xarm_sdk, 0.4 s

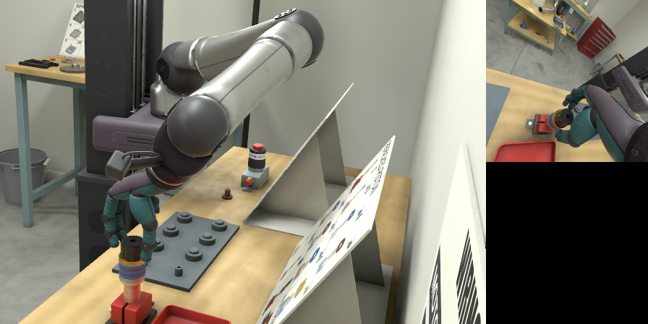R 117 -497 133, 1 -1 -100, -83 55 -2, 49, tips 15 14 124, 24 77 125, 6 78 125, -10 41 61, -22 39 56. Base. Camera 354 -1195 536, -11 93 -34, 99 15 8
arm.set_servo_cartesian([117.0, -497.4, 132.9, -179.1, 0.2, -123.5])
arm.set_gripper_position(432)
arm.move_thumb(15.3, 13.8, 124.1)
arm.move_index(23.9, 77.4, 125.3)
arm.move_middle(6.0, 78.0, 125.2)
arm.move_ring(-9.7, 40.8, 60.6)
arm.move_little(-21.8, 39.4, 55.7)
base.move(0.0, 0.0, 0.0)

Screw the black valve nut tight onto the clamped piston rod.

arm.set_servo_cartesian([116.8, -499.6, 130.3, -179.7, 0.0, -64.3])
arm.set_gripper_position(413)
arm.move_thumb(15.4, 15.4, 124.3)
arm.move_index(23.8, 78.0, 125.0)
arm.move_middle(6.1, 77.5, 125.4)
arm.move_ring(-9.7, 40.4, 65.3)
arm.move_little(-20.9, 39.4, 58.4)
base.move(-0.1, -0.1, 0.0)
